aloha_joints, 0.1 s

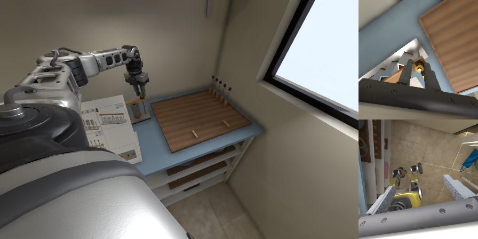R joints -4 131 43 131 -37 86 -124, 249 -205 406, 0 0 -100, 0 -100 0, 110. L joints 76 76 -83 56 -89 82 2, 401 627 154, 2 0 -100, 40 -92 1, 25. Torso joints 463. Base. Head 43 44. Camera 100 56 541, 53 49 -69, 68 -73 0
[1.329, 1.331, -1.445, 0.973, -1.550, 1.435, 0.042, 0.23, -0.068, 2.288, 0.746, 2.278, -0.644, 1.494, -2.160, 1.00, 0.463, 0.000, 0.000, 0.000, 0.751, 0.760]

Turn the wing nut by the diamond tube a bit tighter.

[1.329, 1.331, -1.445, 0.972, -1.550, 1.435, 0.034, 0.36, -0.068, 2.288, 0.746, 2.278, -0.644, 1.494, -2.160, 1.00, 0.463, 0.000, 0.000, 0.000, 0.750, 0.760]
